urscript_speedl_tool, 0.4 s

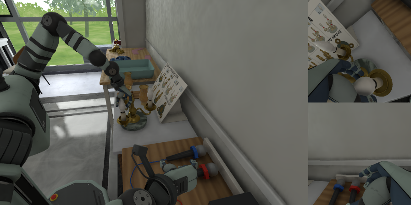R 69 360 249, -1 57 82, 100 0 1, 47, tips 12 -1 104, 12 79 105, 5 37 62, -9 34 55. L -162 442 642, -31 93 -20, -78 -37 -51, 44, tips 13 -11 105, 20 -67 105, 5 -67 105, -8 -34 55. Base. Camera 648, 1 55 83, 100 -1 0

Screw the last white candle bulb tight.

speedl(in_tool([0.000, 0.000, 0.000, 0.00, 0.00, 0.00]), a=5) # right
rq_move(108) # right
set_thumb([0.000, 0.000, 0.000]) # right
set_index([0.000, 0.000, 0.000]) # right
set_middle([0.000, 0.000, 0.000]) # right
set_ring([0.000, 0.000, 0.000]) # right
speedl(in_tool([-0.005, 0.002, 0.000, 0.00, 0.80, -1.98]), a=5) # left
rq_move(122) # left
set_thumb([0.000, -0.005, 0.000]) # left
set_index([0.000, 0.007, 0.000]) # left
set_middle([0.000, 0.003, 0.000]) # left
set_ring([0.000, 0.000, 0.000]) # left
set_base([0.000, 0.000, 0.000])
